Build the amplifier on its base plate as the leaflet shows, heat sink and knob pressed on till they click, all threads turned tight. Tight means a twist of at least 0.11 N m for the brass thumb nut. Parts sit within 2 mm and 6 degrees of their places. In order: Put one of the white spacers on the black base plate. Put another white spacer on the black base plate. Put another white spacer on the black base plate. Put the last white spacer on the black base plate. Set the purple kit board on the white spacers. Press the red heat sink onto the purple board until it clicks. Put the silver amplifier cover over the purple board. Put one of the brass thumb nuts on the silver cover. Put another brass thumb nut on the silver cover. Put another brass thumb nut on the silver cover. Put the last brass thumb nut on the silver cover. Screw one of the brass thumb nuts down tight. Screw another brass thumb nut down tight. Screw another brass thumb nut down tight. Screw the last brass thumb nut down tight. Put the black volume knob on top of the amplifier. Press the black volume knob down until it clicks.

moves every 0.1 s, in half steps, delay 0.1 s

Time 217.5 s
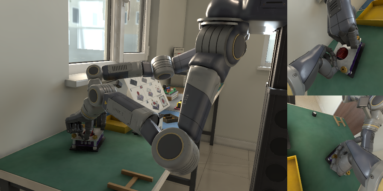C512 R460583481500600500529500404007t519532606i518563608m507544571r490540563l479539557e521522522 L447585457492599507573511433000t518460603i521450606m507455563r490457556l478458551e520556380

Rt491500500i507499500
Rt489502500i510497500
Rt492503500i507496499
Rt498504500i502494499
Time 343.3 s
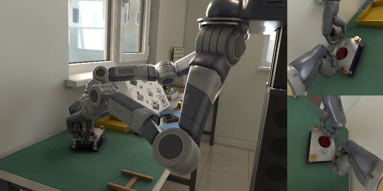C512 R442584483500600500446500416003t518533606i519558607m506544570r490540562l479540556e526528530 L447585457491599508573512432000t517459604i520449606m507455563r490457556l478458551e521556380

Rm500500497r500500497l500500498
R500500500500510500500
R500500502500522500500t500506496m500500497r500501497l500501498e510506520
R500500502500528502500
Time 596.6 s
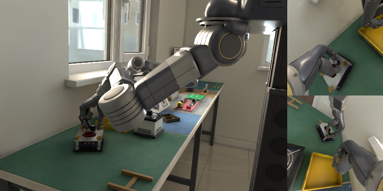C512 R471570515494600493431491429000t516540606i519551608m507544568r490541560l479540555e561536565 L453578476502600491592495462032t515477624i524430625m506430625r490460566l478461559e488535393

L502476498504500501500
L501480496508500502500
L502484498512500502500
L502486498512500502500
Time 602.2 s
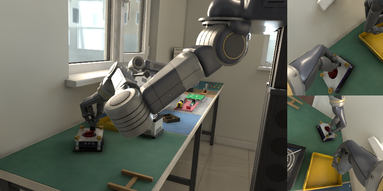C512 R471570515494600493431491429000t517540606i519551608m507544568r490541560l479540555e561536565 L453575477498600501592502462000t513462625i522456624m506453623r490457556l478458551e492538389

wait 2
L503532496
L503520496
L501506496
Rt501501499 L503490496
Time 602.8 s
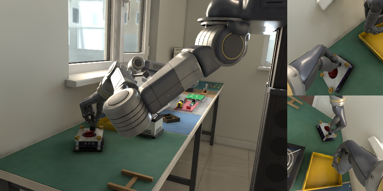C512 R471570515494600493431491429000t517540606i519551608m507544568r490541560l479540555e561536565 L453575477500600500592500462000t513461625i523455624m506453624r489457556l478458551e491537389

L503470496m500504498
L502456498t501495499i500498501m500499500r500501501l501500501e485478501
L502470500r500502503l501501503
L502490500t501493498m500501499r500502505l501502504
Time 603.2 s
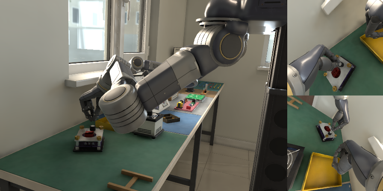C512 R471570515494600493431491429000t517540605i519551608m507544568r490541560l479540555e561536566 L453568476500600500592500462000t514459625i523452625m506450625r490458557l478459552e489534390

Lt502491497i499501499m500503499
hold
L502500498r500499500
Lt501496499i501499500m500501499l500499500
Lt501497499i501498500m500500499r500500501l500500501
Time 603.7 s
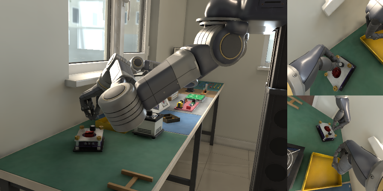C512 R471570515494600493431491429000t517540605i519551608m507544568r490541560l479540555e561536565 L453568476500600500592500462000t514459625i523452625m506451625r490459561l478460555e489534390

L502500498t501497499m500499500r500501502l501500502
Lr500501503l501501502
Lm500501500
Ll500500501
hold
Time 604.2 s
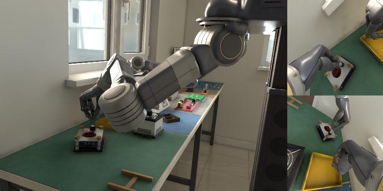C512 R471570515494600493431491429000t517540605i519551608m507544568r490541560l479540555e561536565 L454568476500600500592500462000t514459625i523452625m506450625r490459564l478461558e489534390

Li501497501
Lt500497499
hold
Li501498500
R502488498t500499501i500501500r500500501 L503488496t500499499i501496500m500499500
R504468499t500491502i499511501m500500502r500500502l500500502 L506470491t500509500i502487502m500489501r500500501l501500501
R521452496t499483502i498521500m499501503r500499505l500500503 L514456470t500519500i502478502m501482500r500500502
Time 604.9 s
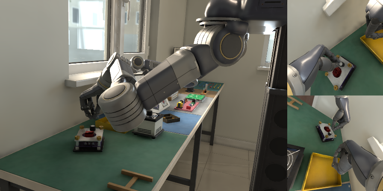C512 R471567515494600493430491429000t517537606i519555608m507544569r490541561l479540555e560535566 L454565475500600500592500462000t514461624i524450626m506447625r490459564l479461558e489533389

R547444489t499482501i497521500m499500505l500500502 L525450440t500521500i501475500m500478500l500500502
R558448485t500487501m500499504r500499503l500500502e527488520 L532450417e528488432
R551460488t500494499m500499503 L536452407i499491498e538488424
R535476491 L537456408t501502500i499497499e546492428
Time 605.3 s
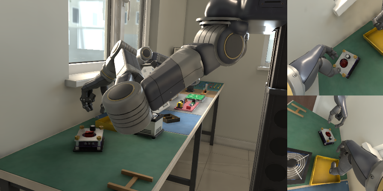C512 R481556513494600494430491429025t516519607i516575608m506543574r490540565l478540558e566533570 L460554459500600500593500462041t514481624i525425626m507425625r490459566l478461560e495531376

R515492495l501499501 L535458409t501500500e551494431
L529464420e549494441
Rl500499501 L523474439e542494456
L516484462
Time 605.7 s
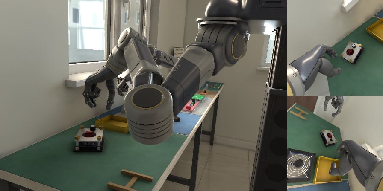C512 R483555512494600493430491429026t516519606i516576608m506543574r490540566l479539559e566532570 L467547442500600500592500462042t515481624i524425625m507425625r490459566l478461560e506530362

L510492484
hold
hold
hold
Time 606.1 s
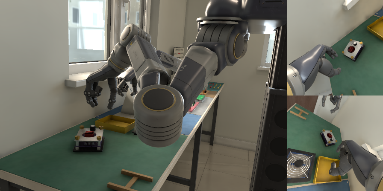C512 R483555512494600493430491429026t516519606i516576608m506543574r490540566l478539560e566532570 L468546440500600500592500462042t515481624i524425625m506425625r490459566l478461560e508530361

hold
hold
L502498502
hold
hold
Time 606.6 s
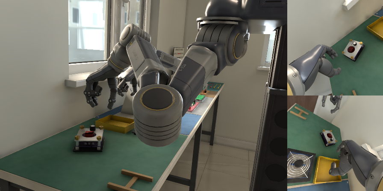C512 R483555512494600493431491429026t516519606i516576608m506543574r490540566l478539560e566532570 L468546440500600500592500462042t515481624i524425625m506425625r490459566l478461560e507530361

hold
hold
hold
hold
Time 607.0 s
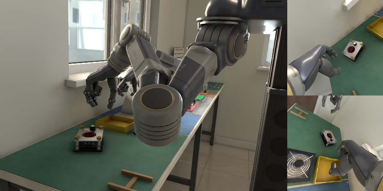C512 R483555512494600493431491429026t516519606i516576608m506543574r490540566l478539560e566532570 L468546440500600500592500462042t515481624i524425625m506425625r490459566l478461560e507530361

hold
hold
hold
hold
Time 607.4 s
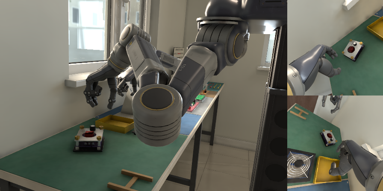C512 R483555512494600493431491429026t516519606i516576608m506543574r490540566l478539560e566532570 L468546440500600500592500462042t515481624i524425625m507425625r490459566l478461560e507530361

done
